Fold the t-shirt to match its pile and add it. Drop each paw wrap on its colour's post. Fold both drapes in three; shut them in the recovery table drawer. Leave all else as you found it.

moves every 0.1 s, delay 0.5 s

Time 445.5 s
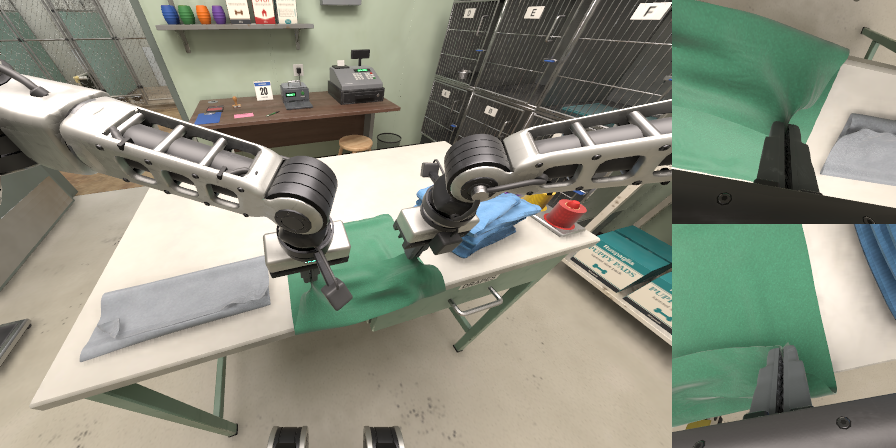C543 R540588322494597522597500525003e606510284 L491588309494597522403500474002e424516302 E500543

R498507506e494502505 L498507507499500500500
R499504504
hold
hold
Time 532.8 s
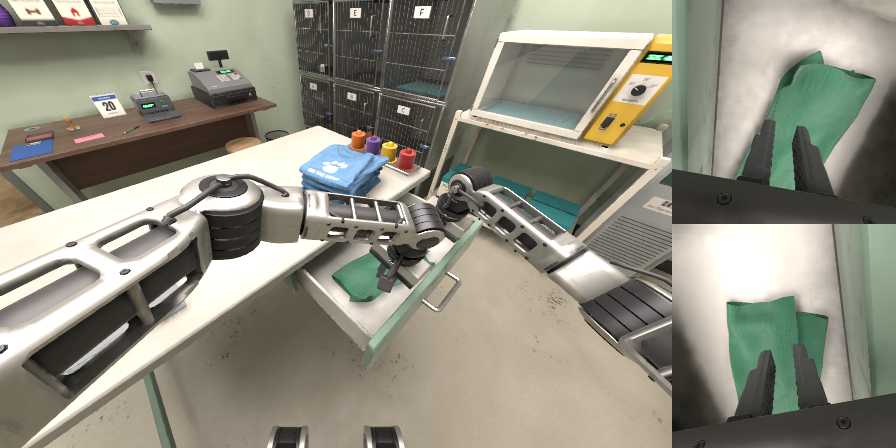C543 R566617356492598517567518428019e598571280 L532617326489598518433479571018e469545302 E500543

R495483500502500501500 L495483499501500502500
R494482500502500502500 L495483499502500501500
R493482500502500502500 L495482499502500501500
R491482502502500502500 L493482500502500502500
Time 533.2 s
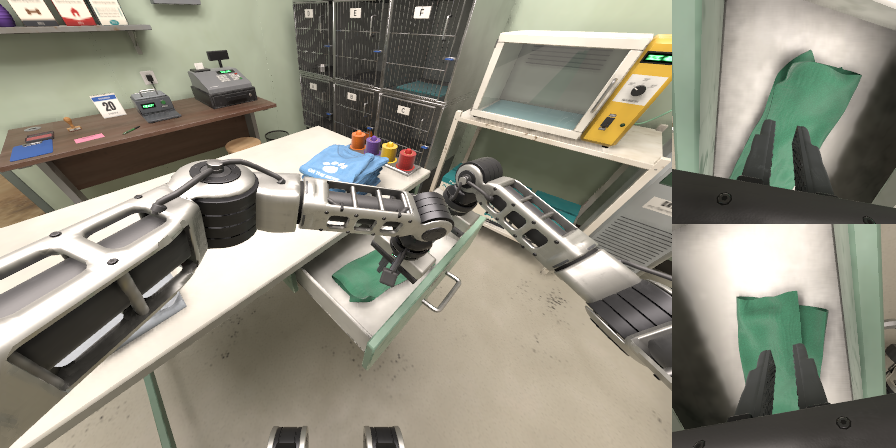C543 R565610355489597519567522429019e600570280 L531610326488597520433477571018e468541303 E500543

R490482503501500502500e498497503 L492482501e495486502
R491485502501500502500e496497506 L493486501501500501500
R494490502 L495490501
R497495501 L498495500
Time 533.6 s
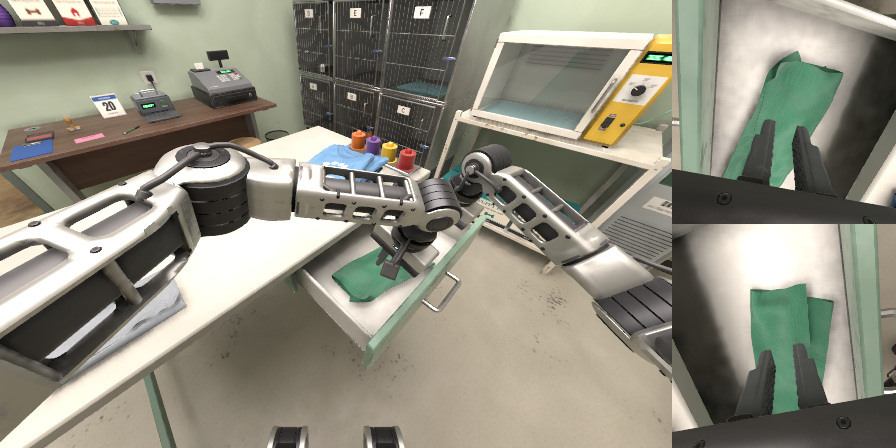C543 R563603355487597522566526429019e601569280 L529603325486596523434474570018e467536304 E500543

L499498500
L500500500
hold
R500500500500499500481 L500500500500500501482
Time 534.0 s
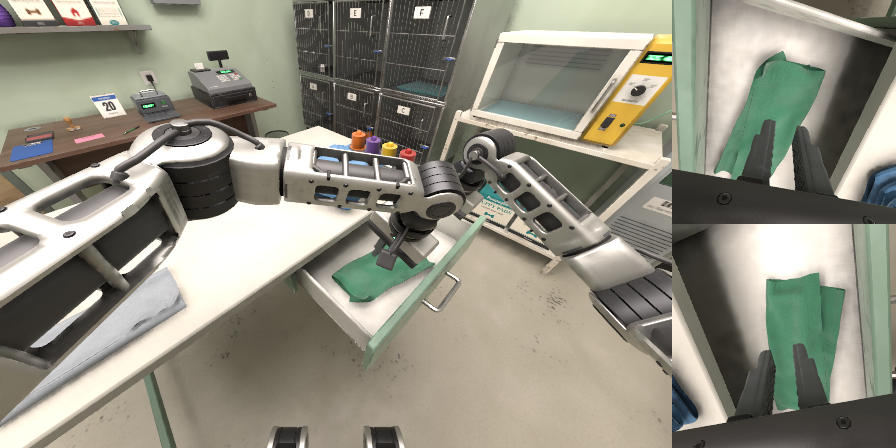C543 R559595356484596525565529430019e600567282 L526595325484596525435471570018e464531305 E500543

R498499498501496499500 L498499500500501501500
R497497496501492497500 L495498500500503500500
R495496493501487495500 L491496499500505500500
R494495491501485494500 L490495499500506500500
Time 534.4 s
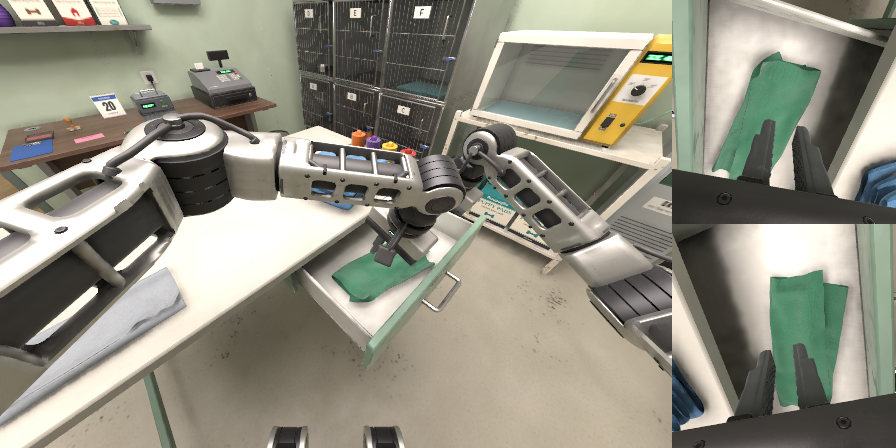C543 R559594356484595525565529430019e599567283 L526594325484595525435471570018e463530305 E500543

R494495491502484494500 L489495500500506501500
R494495491502483494500 L489495500501506501500
R493495491501483494500 L489494500501507500500
R492494490501483494500 L489494500500507500500
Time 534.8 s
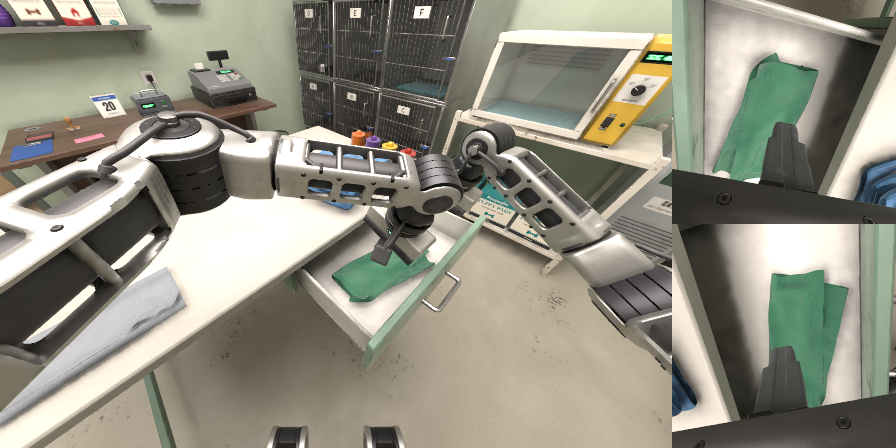C543 R558593355484596524572528436000e599566283 L524593325484595525437470572000e462530305 E500543

R493494490502483494500 L489495500500506501500
R494495491502483494500 L489495499500506501500
R493495491501483494500 L489494500500506501500
R493495491501483494500 L489494500500506500500
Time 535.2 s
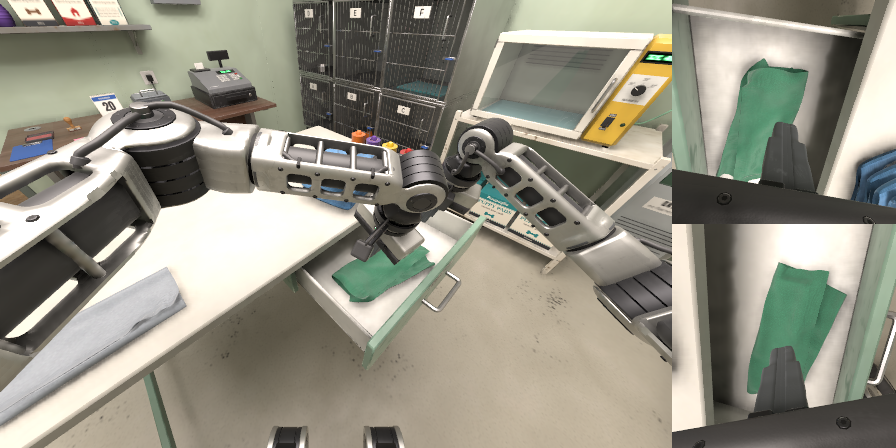C543 R555591351487596523588522457000e600565283 L519591325486595528444469577000e457528306 E500543

R493494491501483494500 L489495499500507500500
R493494491502483494500 L489495499500507501500
R493495490502483494500e505488502 L489495500500506501500
R494495490501484494500e505487502 L489495500500506501500
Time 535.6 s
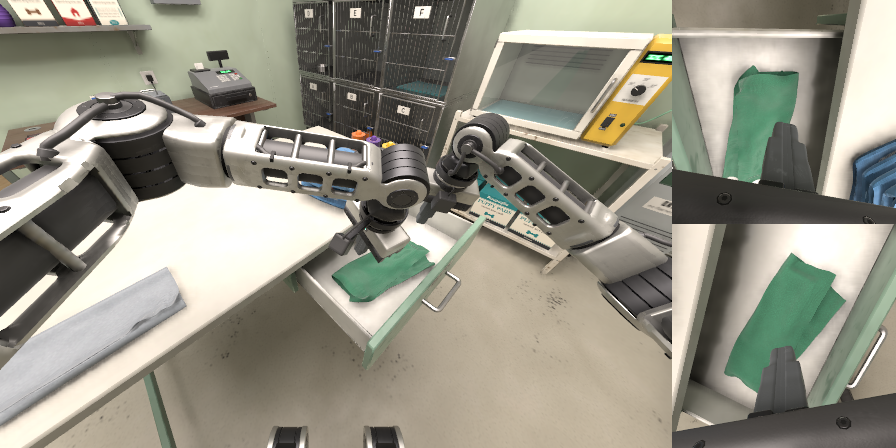C543 R552588347490597523597514482000e601563284 L514588325488595529452469582000e450526306 E500543

R494495491501484494500 L489494500500506501500
R492495491501483494500 L489495500500506500500
R493494491502483494500e502491503 L489495500500506500500
R493494490502483494500e504486503 L489495499500507501500e487493497
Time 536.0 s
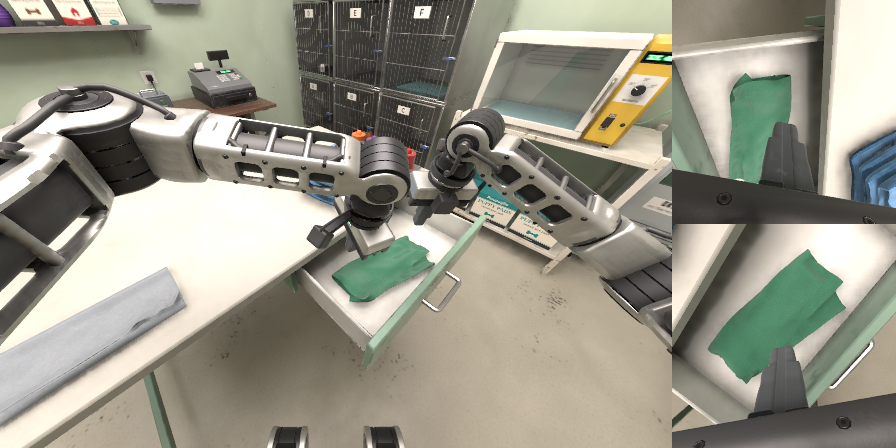C543 R548586343494597523600505508000e601561285 L510586325490595531461468586000e444525306 E500543

R494495490501483494500e502488503 L489494499500507501500
R494495491501483494500e500492503 L489494500501506501500
R493495491501483494500e501490503 L489495500500506500500
R493495491501484494500e502486503 L490495500500506500500
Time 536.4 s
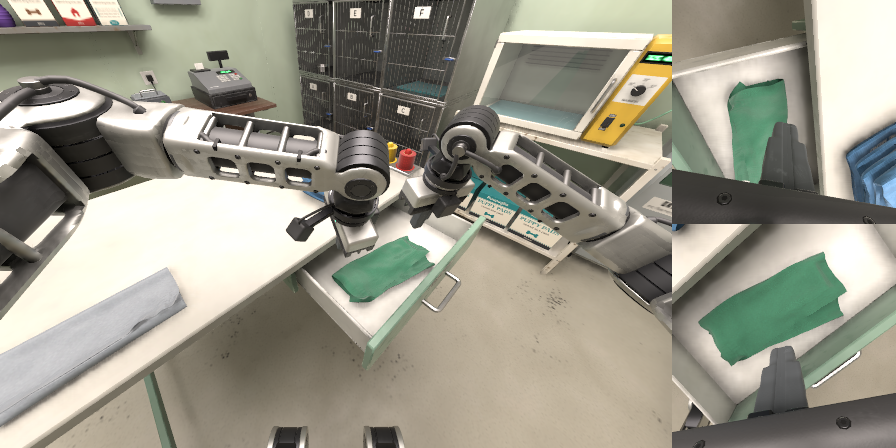C543 R545584339497597524594495533000e602557286 L505584325493595532470468590000e438523306 E500543

R493494491502484494500 L489495500500506500500
R493494490502483494500 L489495500500507501500
R493495490501483494500 L489495500500507501500
R494495491501483494500e500489503 L489494499501506501500
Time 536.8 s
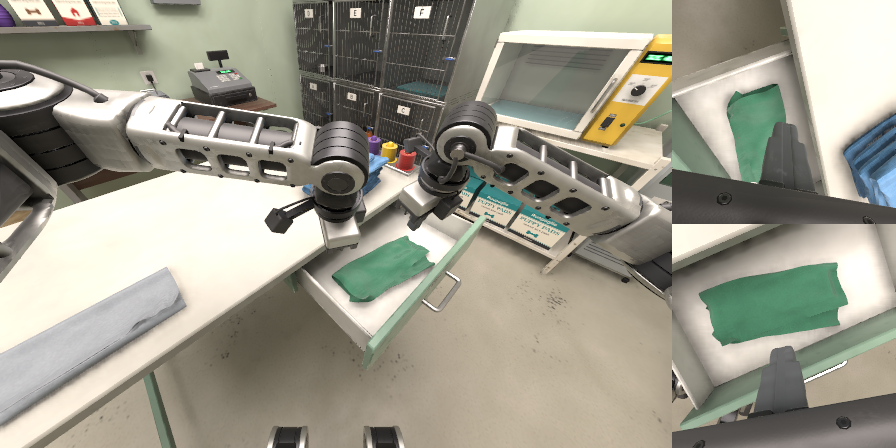C543 R543581334500597525582486556000e603551287 L500581325495594533479467592000e432520304 E500543

R493495491501483494500e501485503 L489494500501506500500
R493494491501483494500e500487503 L489495500500506500500
R493494491501484495500 L489495500500506501500
R493495490502484494500 L489495499500507501500
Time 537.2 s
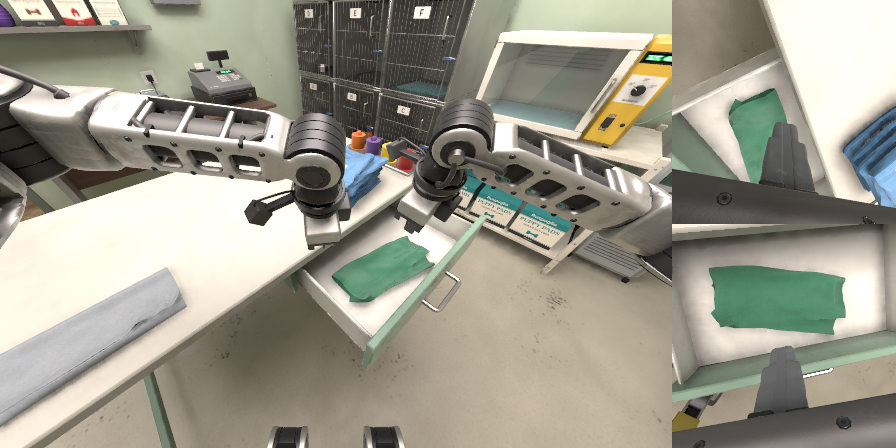C543 R540579330502596528563477574000e603547289 L495579325498594533489467594000e426520303 E500543

R493495490502483494500e498489503 L489494500500507501500
R493495491501483494500e498484503 L489495500500506500500
R495496493501487496500e498489502 L492496500500505500500
R497497495501491497500e499495501 L494497500
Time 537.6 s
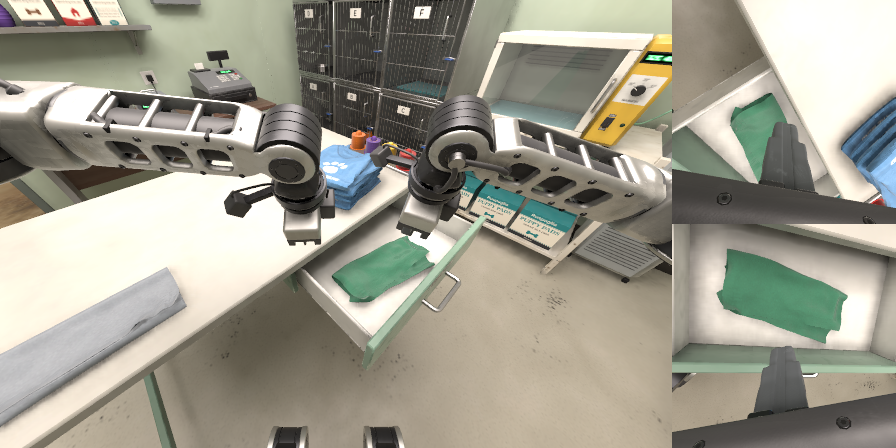C543 R537577326503595530540471587000e602542290 L490577325500594534497466594000e419519300 E500543

R499499498e498499501 L497499500500501501500
Re500499500
hold
R500500500
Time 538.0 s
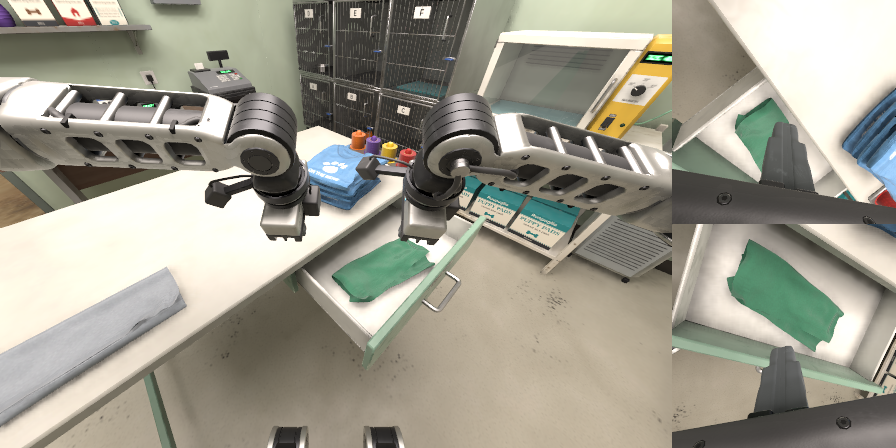C543 R534574322504594534515466593000e602537292 L486574325503594534507466594000e413518297 E500543

hold
hold
B496500500
B485500500
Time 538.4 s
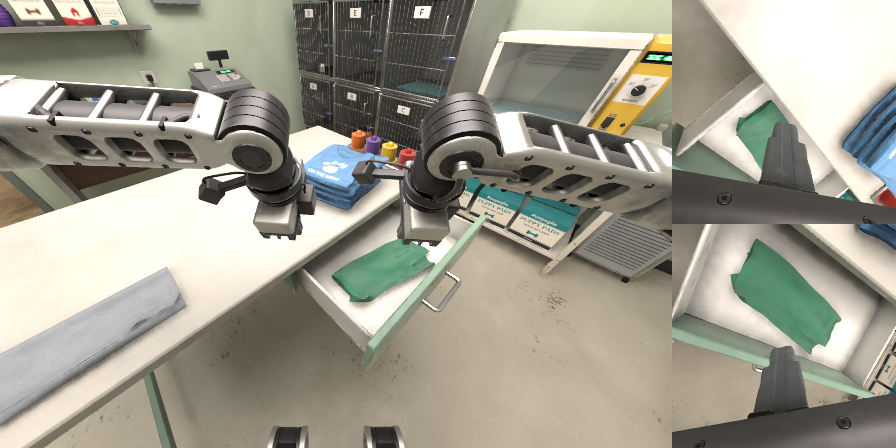C543 R533574322503594535509465593000e601537292 L485574325503594534509466594000e412518296 E500543

B470500500
B456500500
B447500500
L500499499 B445500500
B448500499
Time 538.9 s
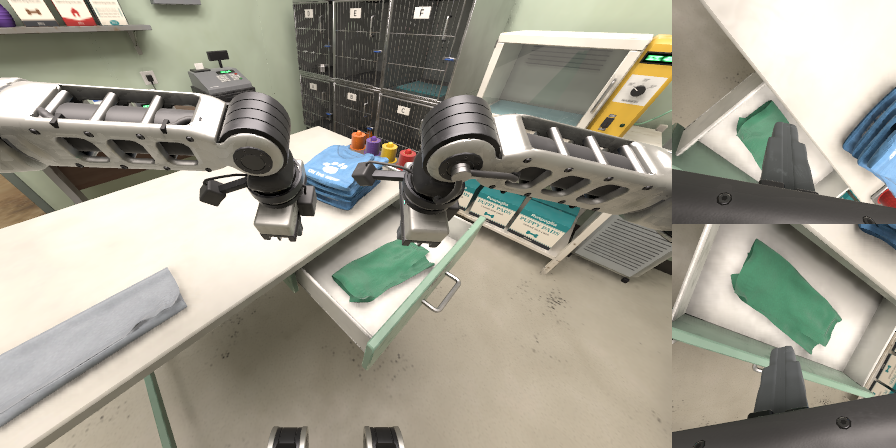C543 R533574321503594534509466593000e601536292 L485574324503594534509466594000e412518296 E500543

B457500499
B470500500
B485500501
B497500504
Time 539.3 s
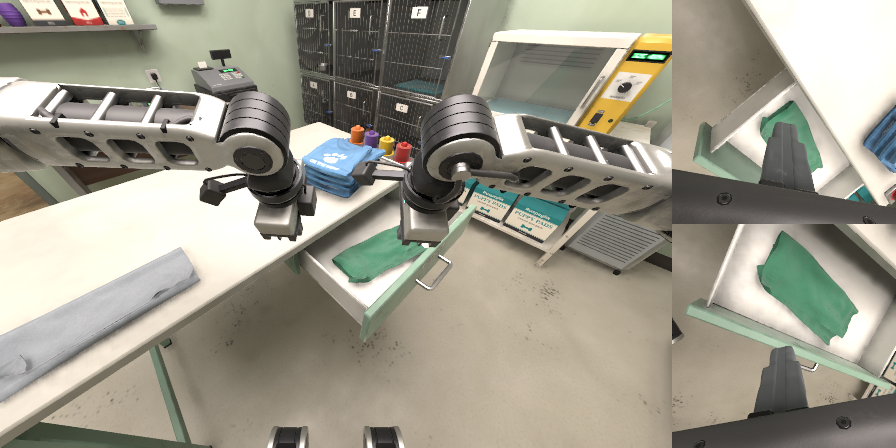C543 R533574321503594534509466593000e601536292 L485574324503594534509466594000e412518296 E500543

B501500511
B501500522
B499500534
B498500544
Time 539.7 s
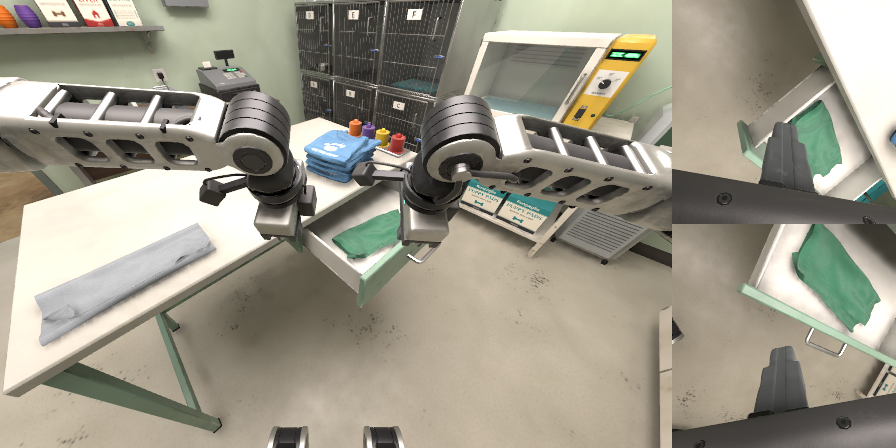C543 R533574322503594535509465593000e601537293 L485574325503594534509465593000e412518297 E500543

R499500500 L499500500 B497500552
B497500560
R499500500 B497500567
R499500500500499500500 B497500572
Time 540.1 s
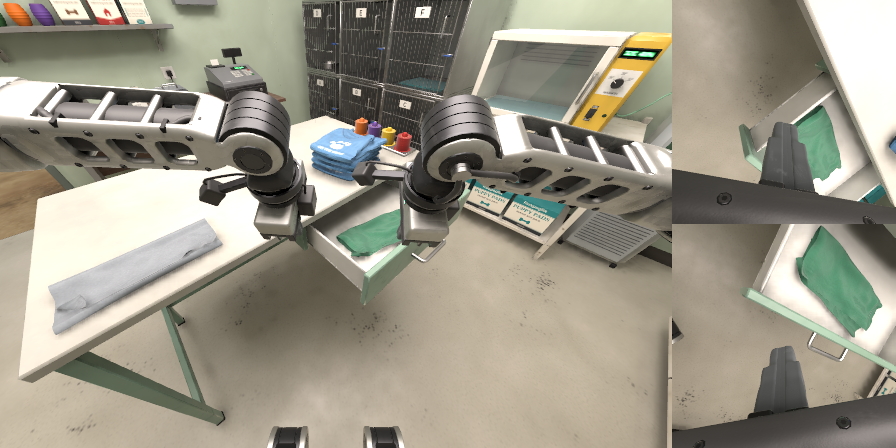C543 R533574321503594534509465593000e601536292 L485574324503594534509466594000e411518296 E500543

B497500576
B496500578
B496500579
B497499578
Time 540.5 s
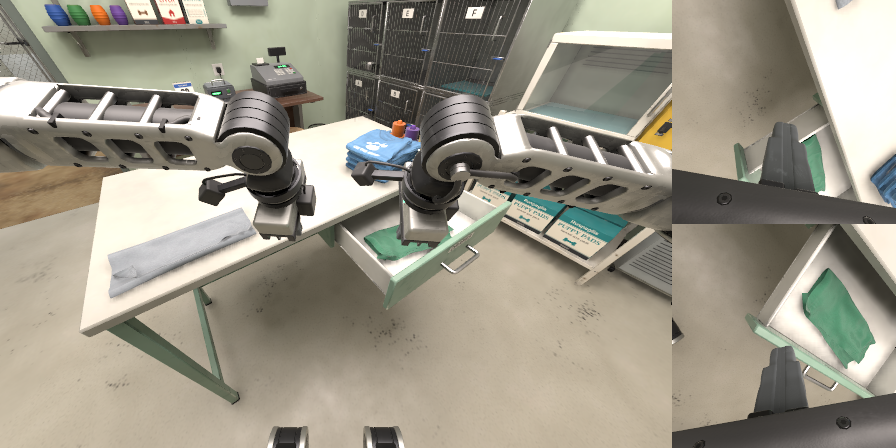C543 R533574321503594534509465593000e601536292 L484574324503594534509466594000e411518296 E500543

B497499576
L500500500 B497500572
B497500566
B498500559
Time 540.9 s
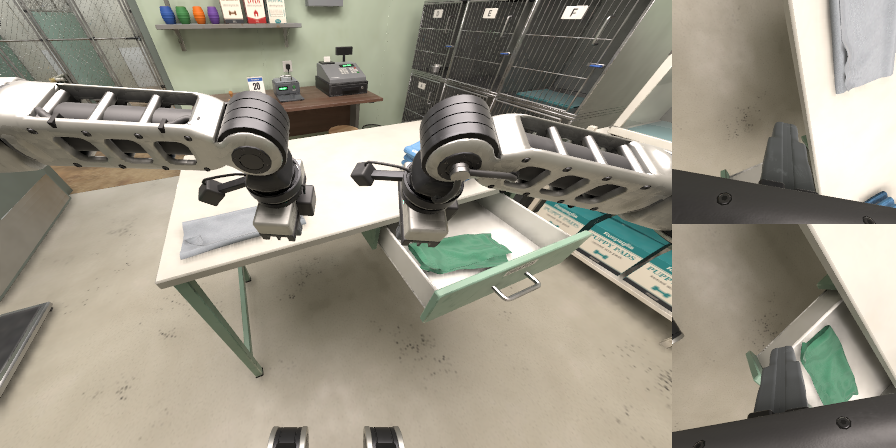C543 R533574321503594534509466594000e601536292 L484574324503594534509466594000e411518296 E500543

R501500500 B498500552
B498500543
B499500534
R501500500 L501500500 B499500523
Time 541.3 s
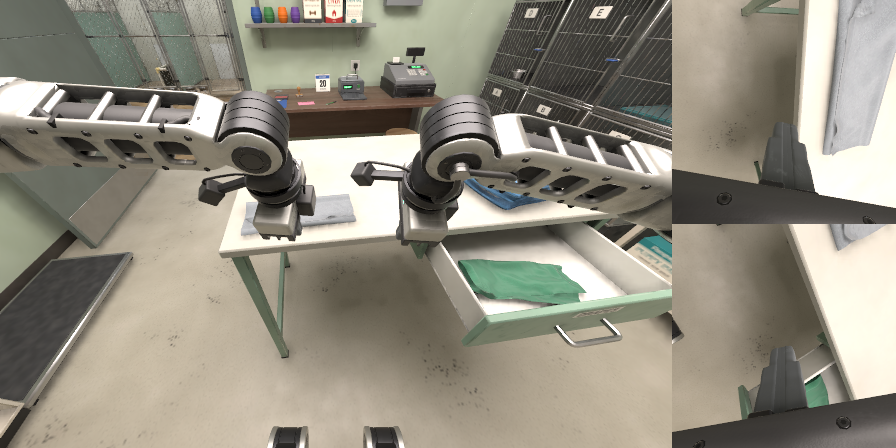C543 R533574321503594534509466594000e601536292 L484574324503594534509466594000e411518296 E500543

B500500512
R501500500500501500500 L501500500
R501500500
hold
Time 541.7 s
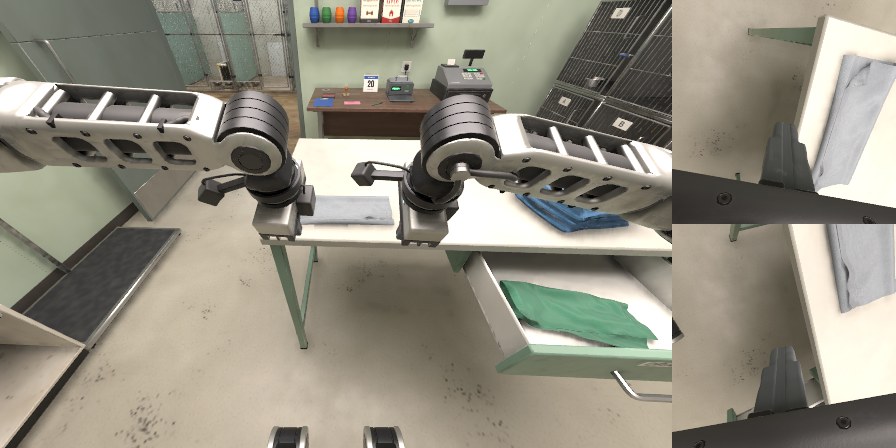C543 R533574321503594534509466593000e601536292 L484574324503594534509466594000e411518296 E500543

hold
hold
R500500512 L500500512
R500501524 L501501525
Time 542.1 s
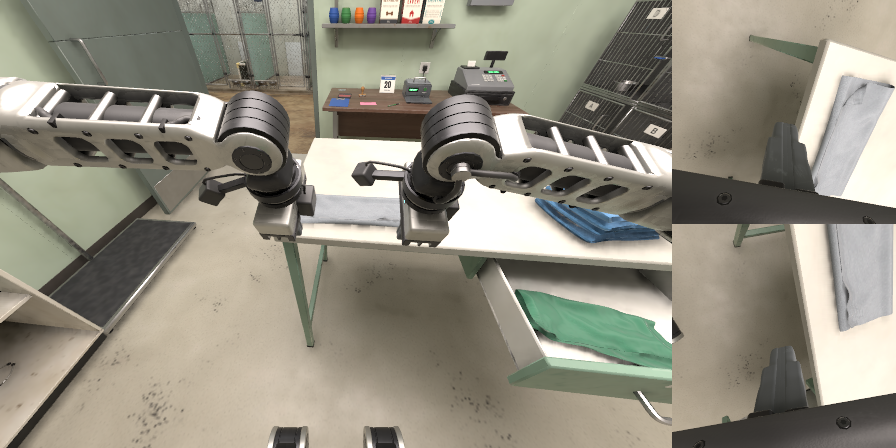C543 R533574321503594534509465593000e601536292 L485574324503594534509466594000e412518297 E500543

R500502535499500500500 L501502537499500500500
R500503541 L501503544
R499504542499500500500 L502505544499500500500
R499506540 L502507542
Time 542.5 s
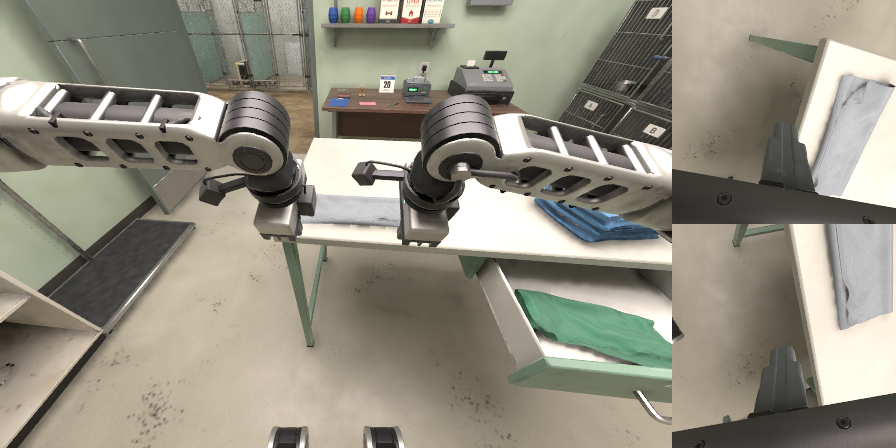C543 R533574322504594534509466593000e601536292 L485574325503594534509466594000e412518297 E500543

R500508537 L501507539e515505507
R500509534500500500500 L501509536500500500500e517504507
R500510531 L501510532
R499511528499500501500 L501511529499501500500
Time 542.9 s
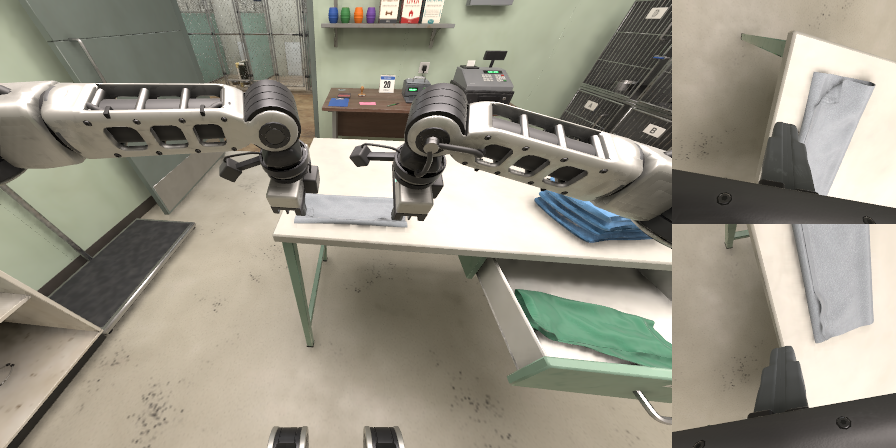C543 R533575338504594533510467594000e598537294 L485575342503594533509467594000e415520299 E500543

R500512524 L501512525
R500513520 L501513521
R500514516500500500500 L501514517500500500500
R499514513 L501514514
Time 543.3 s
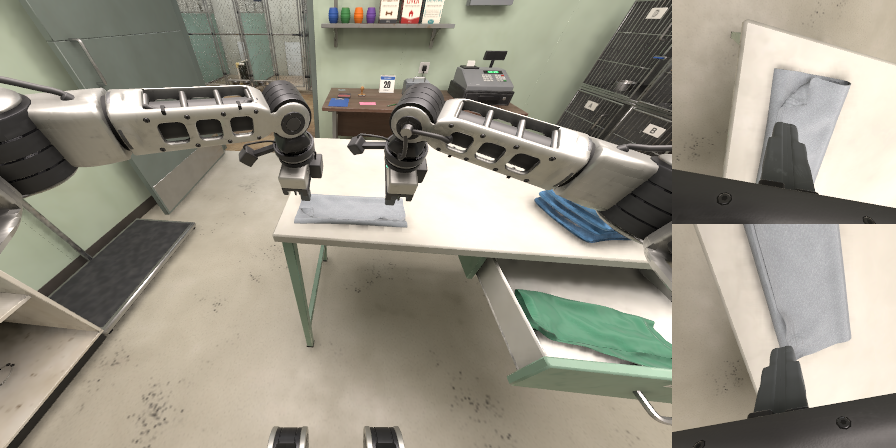C543 R533579353504595532510468594000e592537297 L486579358502595532509468594000e422523302 E500543

R500515509499500500500 L500516509
R500517505 L500517506499500500500
R500521503 L500520503
R500525501 L501523501
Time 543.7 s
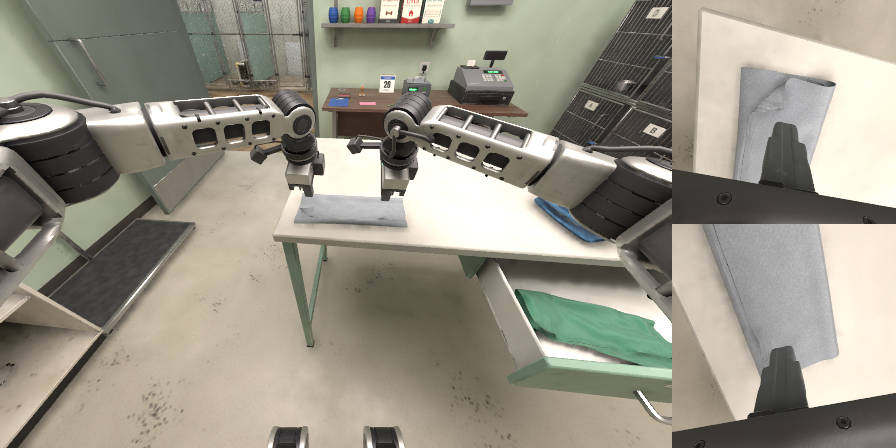C543 R533584363503595530510469595000e587539300 L486584368503595530510470595000e429527304 E500543

R500523500 L500521499
R500517499 L499515500
R500509499 L500508500
L500503500
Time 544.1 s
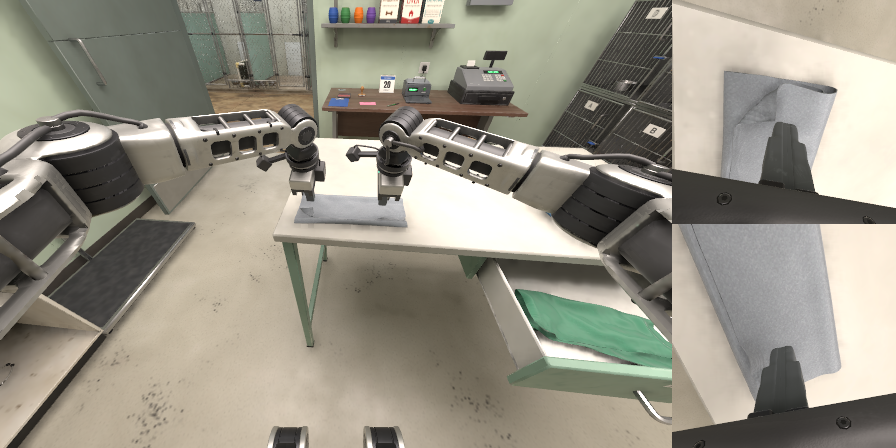C543 R533592367503596529510471595000e584542301 L486592372503596529510471595000e433531306 E500543

hold
hold
L496500497e493495498
L492500493
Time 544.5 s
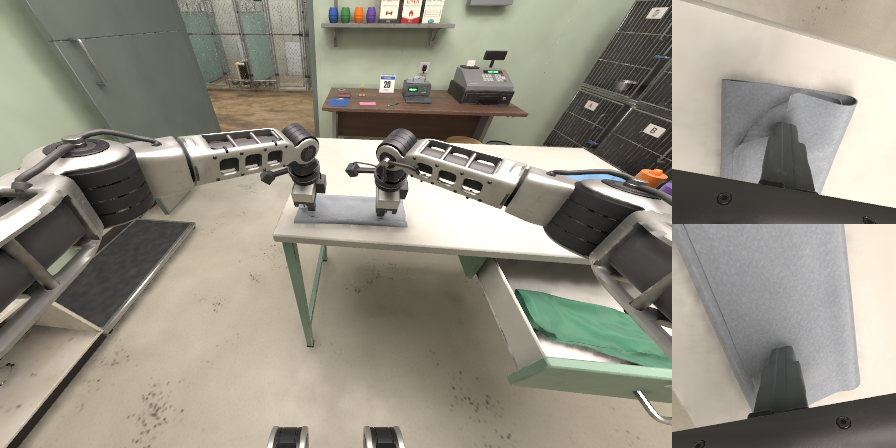C543 R533600367503596529510471595000e583546300 L486600372503596529510471595000e434536306 E500543

L488500490
L487501489
L487500489
L488500490
L490500491
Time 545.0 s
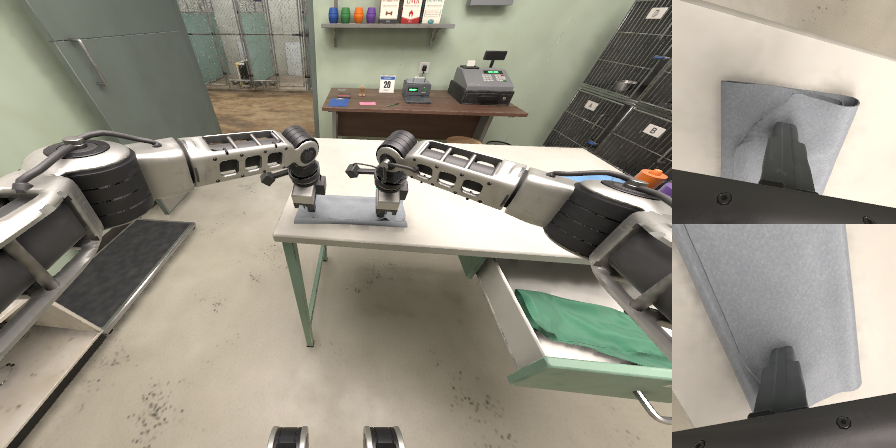C543 R533600367503596529510470595000e583546300 L486600371503596529510471595000e434536306 E500543

L492501492
L494501493
L495500495
L496499496
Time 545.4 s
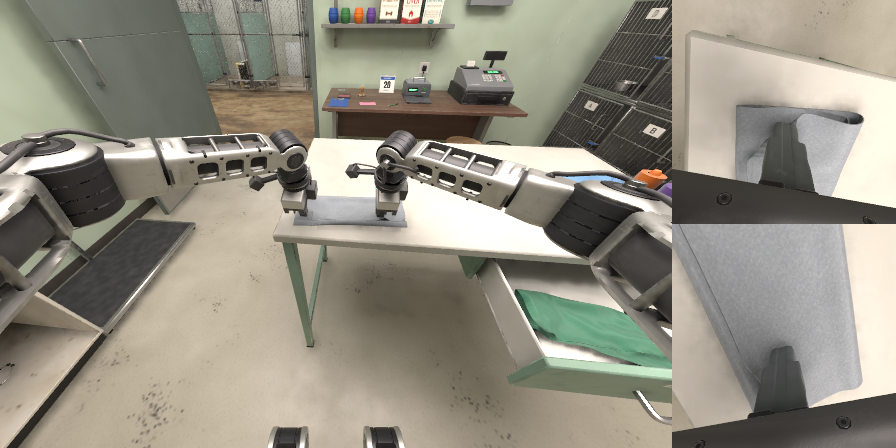C543 R533601367503596529510470595000e583546300 L480600367503596529510471595000e426535304 E500543

L498498498
L501494499
L502489499
L502488499
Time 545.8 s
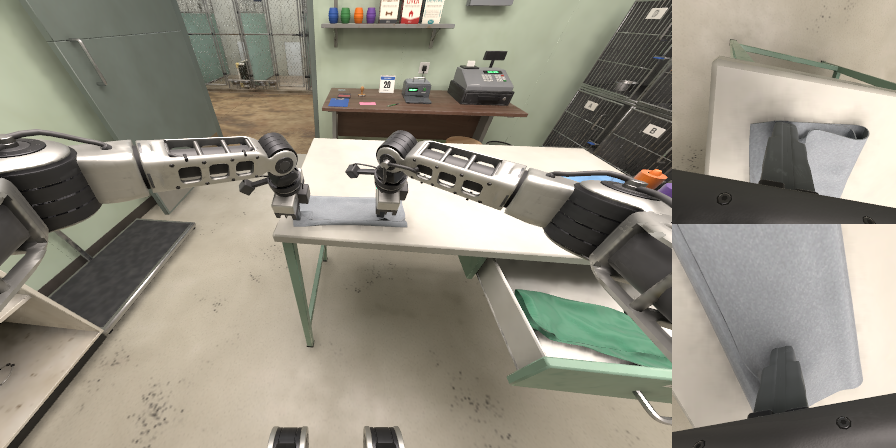C543 R533601367503596529510470595000e583546300 L477600363503596529510471595000e421534302 E500543

L503490500
L505493501
L506494502
L507494503
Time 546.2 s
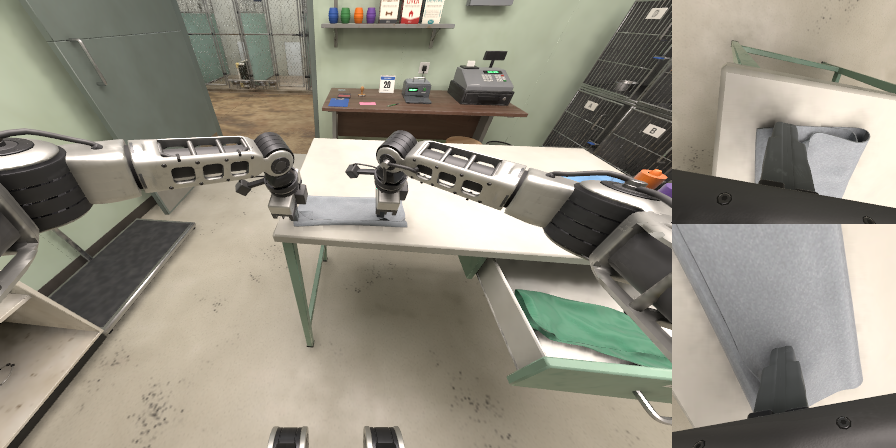C543 R533601367503596529510470595000e583546300 L476599362503596529510471595000e419534302 E500543

L508495503
L510495504
L511496505
L512497506
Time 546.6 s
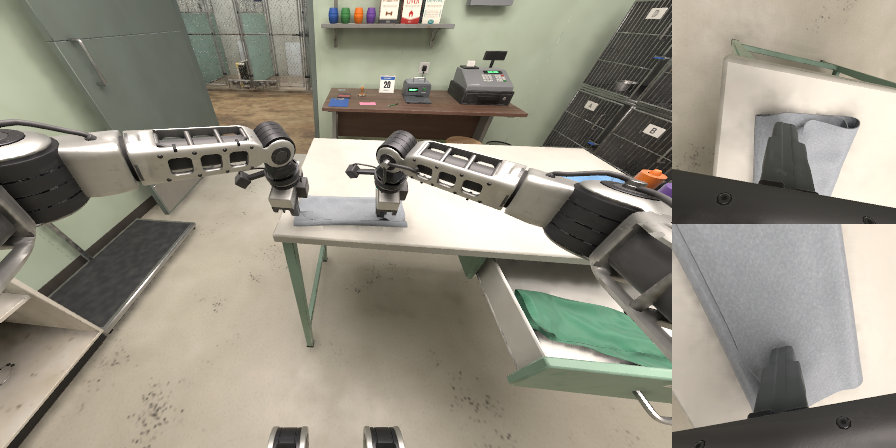C543 R533601367503596529510470595000e583546300 L477595362503596529510471595000e420532302 E500543

L514497506
L515498507
L515499507e516497503
L512499506
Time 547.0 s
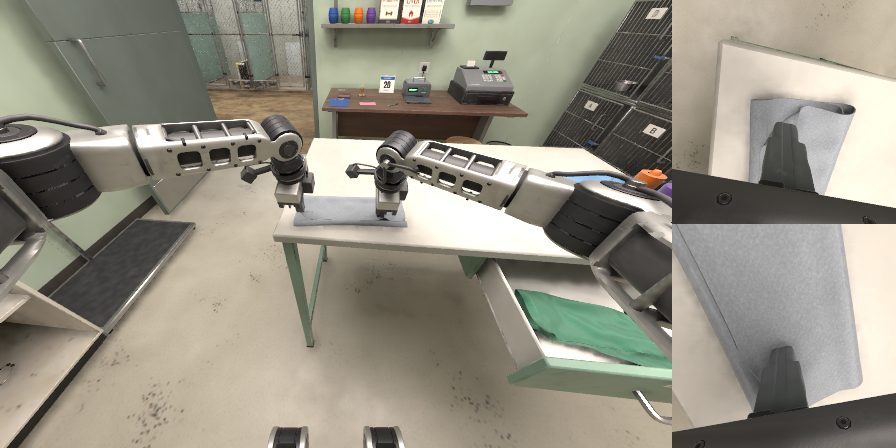C543 R533601367503596529510470595000e583546300 L481592363503596529510471595000e423531303 E500543

L508499505
L504500503
hold
L500500500
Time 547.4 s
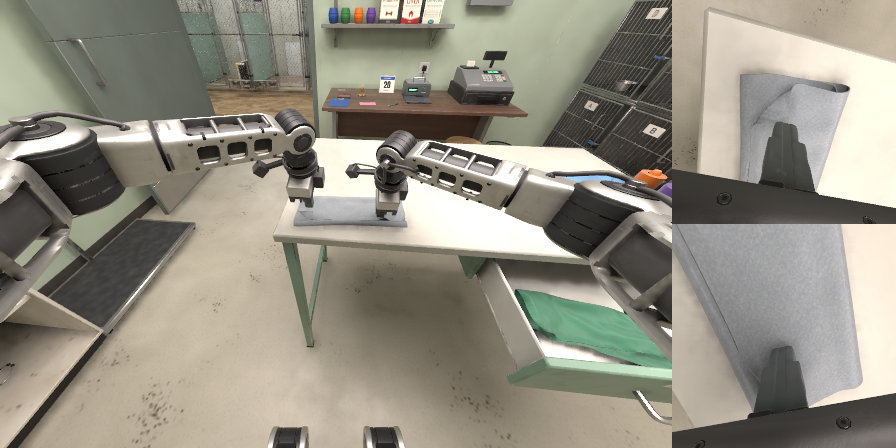C543 R533601367503596529510470595000e583546300 L487591366503596529510471595000e430531305 E500543

hold
hold
L497502503
L495505505
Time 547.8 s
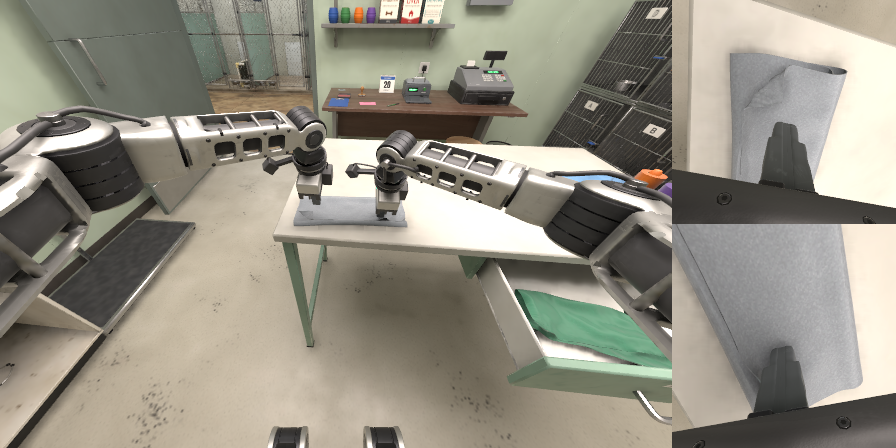C543 R533600367503596529510470595000e583546300 L490590368503596529510471595000e434530306 E500543

L493508507
L492509508
L492510507
L494512505
L497513503
L499512502
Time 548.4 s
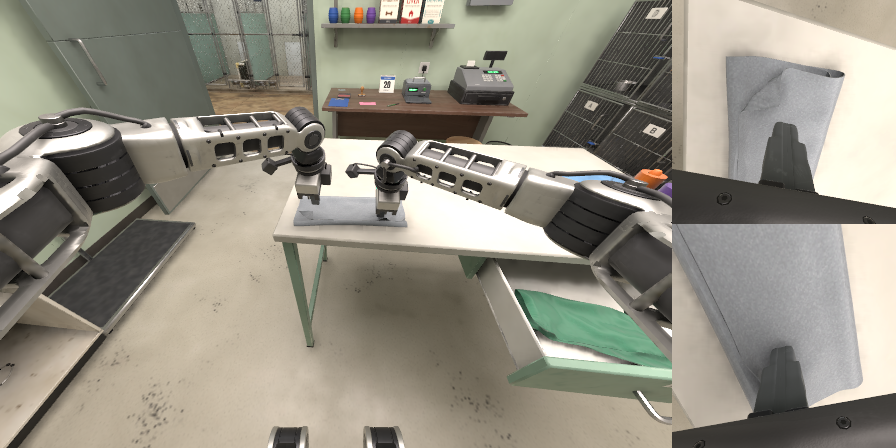C543 R533600367503596529510470595000e583546300 L489591369503596529510471595000e434531306 E500543

L500510501
L500507500
L500504500
hold
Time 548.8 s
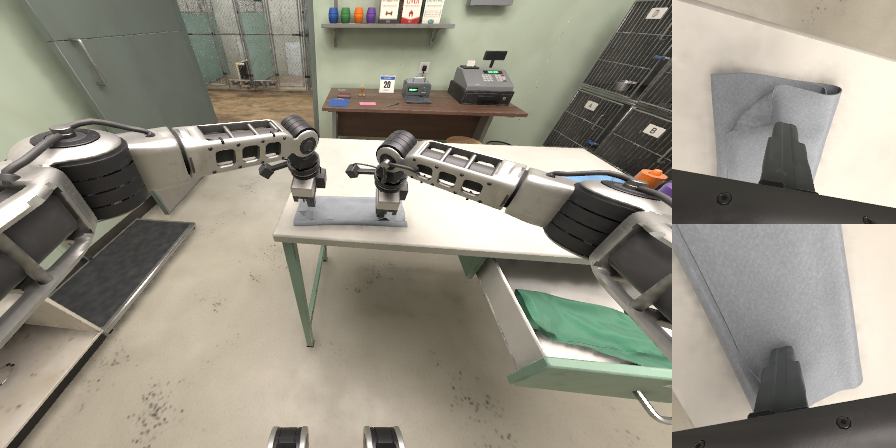C543 R533600367503596529510470595000e583546300 L486596372503596529510471595000e434534306 E500543

hold
L497501497
L493501493
L489501491
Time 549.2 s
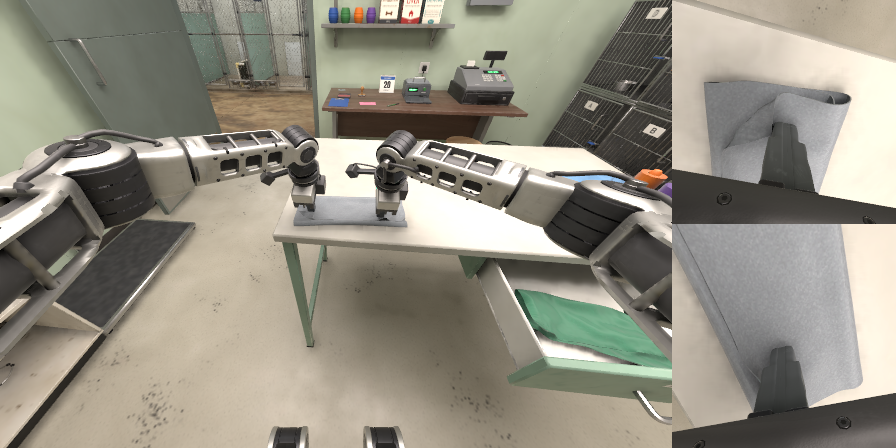C543 R533600367503596529510470595000e583546300 L486600372503596529510471595000e435536306 E500543

L487501490
L486501490
L488501490500500500500
L490501491
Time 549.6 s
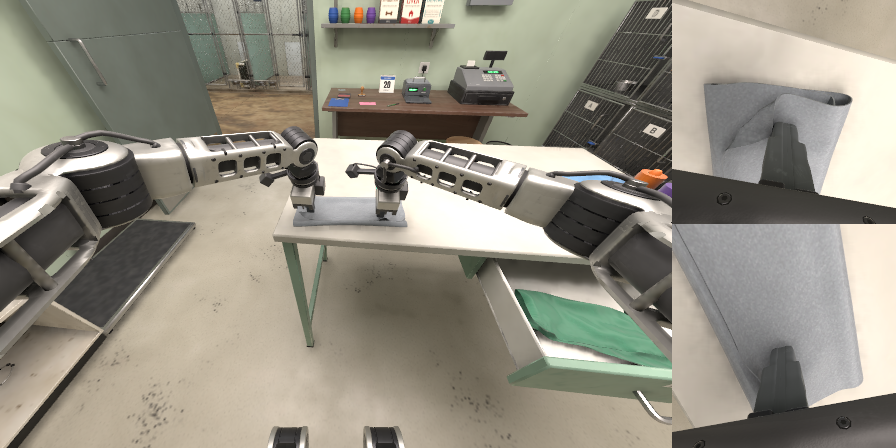C543 R533600367503596529510470595000e583546300 L485600371503596529510471595000e434536306 E500543

L491502493e490495497
L493502495e492496497
L495501495
L497497496
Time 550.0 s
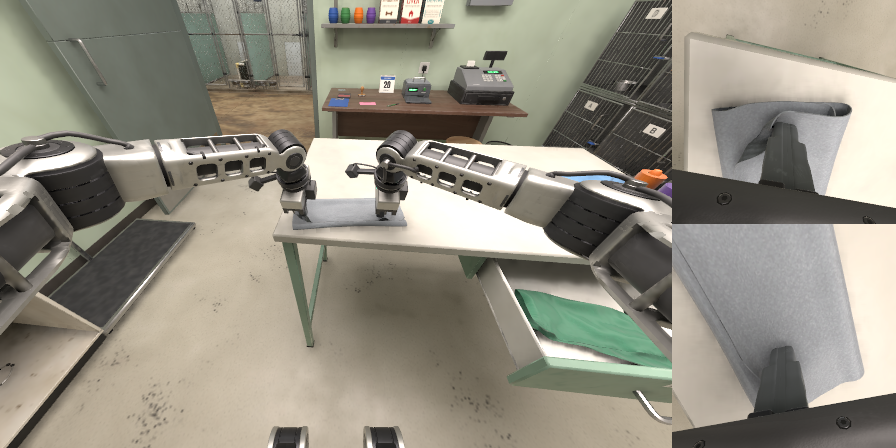C543 R533600367503596529510470595000e583546300 L480600367503596529510470595000e426536304 E500543

L498493497
L500489499
L501488499
L502490500
